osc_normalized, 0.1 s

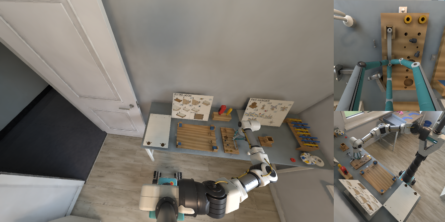R 498 -663 894, 0 0 -100, 55 84 0, 7, tips 0 -8 199, 9 6 200, -9 5 199. Base. Camera 49 -9 1983, 57 4 -82, 6 -100 -1

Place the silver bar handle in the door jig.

[0.000, 0.000, 0.000, 0.000, 0.000, 0.000, 1.00, 0.000, 0.000, 0.000, 0.000, 0.000, 0.000, 0.000, 0.000, 0.000, 0.000, 0.000, 0.000]
